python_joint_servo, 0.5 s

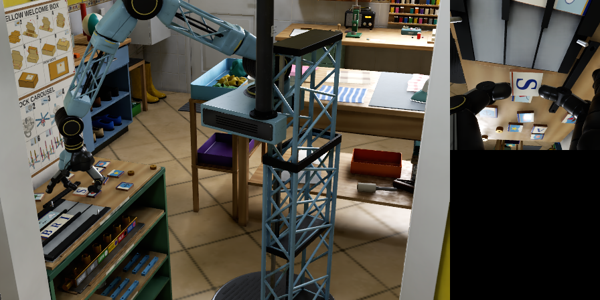R joints -60 55 -8 98 -6 32 37, 486 512 62, 10 -15 -98, 92 40 3, 41, tips 0 -33 158, 30 113 166, 0 32 160, -30 113 166. Torso joints 687. Base. Camera -979 1643 978, 55 -74 -40, -80 -59 -1
arm.servo_j([-1.054, 0.955, -0.145, 1.710, -0.096, 0.555, 0.642])
arm.gripper.move(0.041)
arm.move_thumb(0.000, -0.033, 0.158)
arm.move_index(0.030, 0.113, 0.166)
arm.move_middle(0.000, 0.032, 0.160)
arm.move_ring(-0.030, 0.113, 0.166)
torso.move(0.687)
base.move(0.000, 0.000, 0.000)

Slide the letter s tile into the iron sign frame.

arm.servo_j([-1.096, 0.967, -0.152, 1.683, -0.043, 0.590, 0.741])
arm.gripper.move(0.026)
arm.move_thumb(0.000, -0.031, 0.157)
arm.move_middle(0.000, 0.028, 0.159)
arm.move_ring(-0.030, 0.114, 0.166)
